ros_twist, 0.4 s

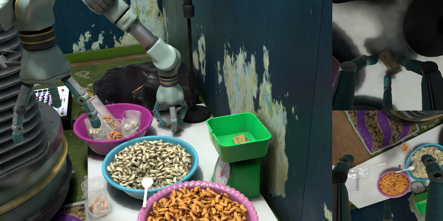R 444 84 428, 0 0 -100, 0 100 0, 142, tips 0 -82 147, 71 41 147, -71 41 147. L 237 582 123, 0 0 -100, 13 99 0, 48, tips 0 32 147, 28 -16 147, -28 -16 146. Camera 1097 -217 777, -66 60 -46, 70 71 -8

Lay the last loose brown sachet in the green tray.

right_twist: {linear: {x: 0.000, y: 0.000, z: 0.000}, angular: {x: 0.00, y: 0.00, z: 0.00}}
right_gripper: {position: 0.142}
right_thumb: {thumb_x: 0.000, thumb_y: 0.000, thumb_z: 0.000}
right_index: {index_x: 0.000, index_y: 0.000, index_z: 0.000}
right_middle: {middle_x: 0.000, middle_y: 0.000, middle_z: 0.000}
left_twist: {linear: {x: 0.000, y: -0.003, z: -0.006}, angular: {x: 0.00, y: 0.00, z: 0.00}}
left_gripper: {position: 0.048}
left_thumb: {thumb_x: 0.000, thumb_y: 0.000, thumb_z: 0.000}
left_index: {index_x: 0.000, index_y: 0.000, index_z: 0.000}
left_middle: {middle_x: 0.000, middle_y: 0.000, middle_z: 0.000}
